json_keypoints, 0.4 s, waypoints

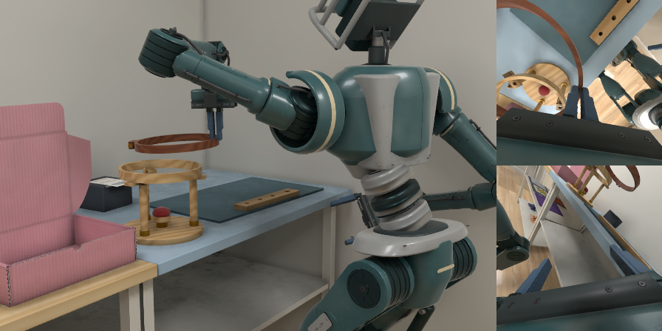R 238 -128 766, 44 88 -19, 62 -14 77, 110. L 367 218 1031, -2 -3 -100, -77 -64 3, 7. Base. Camera -899 1139 1240, 76 -62 -18, -63 -78 0
{"right": {"points": [185.7, -233.5, 788.6, 197.8, -118.8, 715.6, 278.5, -137.2, 815.8]}, "left": {"points": [368.8, 221.4, 1151.4, 356.2, 209.0, 1031.9, 377.0, 226.3, 1031.0]}, "base": [0.0, 0.0, 0.000]}

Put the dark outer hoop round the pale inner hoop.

{"right": {"points": [185.7, -233.4, 788.6, 197.9, -118.8, 715.7, 278.6, -137.2, 815.9]}, "left": {"points": [334.5, 284.5, 1153.3, 326.1, 272.6, 1033.8, 337.6, 288.9, 1033.0]}, "base": [-0.2, 0.0, 0.000]}
